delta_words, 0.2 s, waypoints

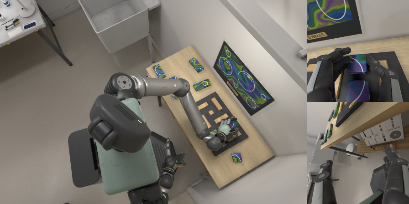R 25 1223 120, 23 53 82, 50 66 -57, 126, tips 0 -75 145, 23 74 147, 0 74 147, -23 74 147. L 388 1163 256, 67 49 55, 46 31 -83, 39, tips 0 30 145, 23 -26 146, 0 -26 146, -23 -31 147. Base. Camera 1221, -8 94 33, 100 9 0

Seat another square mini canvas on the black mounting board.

R right 0 tipright 1 L down 10 near 1 tipaway 0 open 3t500500500i500499500m500498500r500499500 B499500500
